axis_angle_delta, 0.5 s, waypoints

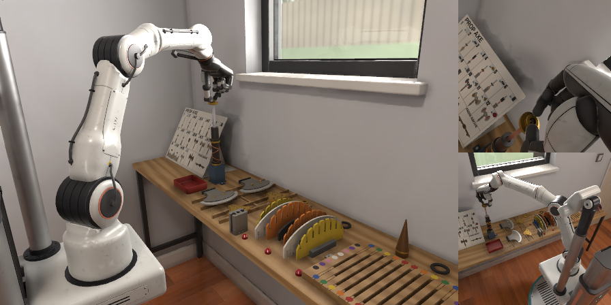R 653 419 358, 5 8 -100, 86 50 8, 7, tips 25 45 155, 25 85 157, 9 63 92, -14 60 82, -31 58 74. Base. Camera -50 -785 555, 51 81 -29, 84 -55 -4

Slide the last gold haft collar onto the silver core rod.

position: -0.1 0.2 -2.4; rotation: 0.87 0.49 0.11 14.2; gripper: 0.0; thumb: 0.0 0.3 -0.2; index: 0.1 -0.4 -0.2; middle: 0.0 -0.1 0.2; ring: 0.0 0.0 0.1; little: 0.0 0.0 0.1
base: 0.0 0.0 0.0
